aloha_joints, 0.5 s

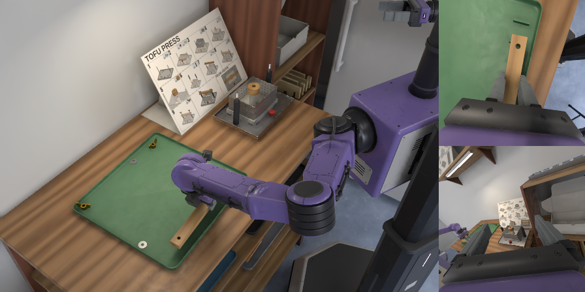R joints 147 112 62 142 115 44 -24, 404 -207 379, 60 80 -7, 78 -60 -17, 94. L joints 70 137 89 119 95 79 -108, 218 534 55, 18 -29 -94, -86 -52 0, 29. Torso joints 700. Base. Camera -496 880 1055, 63 -34 -70, -47 -88 0
[1.220, 2.389, 1.559, 2.085, 1.653, 1.381, -1.879, 0.31, 2.557, 1.951, 1.087, 2.472, 1.999, 0.766, -0.414, 1.00, 0.700, 0.000, 0.000, 0.000]

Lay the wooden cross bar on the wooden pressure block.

[1.213, 2.229, 1.808, 2.258, 1.601, 1.441, -1.497, 0.00, 2.558, 1.952, 1.089, 2.471, 2.000, 0.768, -0.414, 1.00, 0.700, 0.000, 0.000, 0.000]
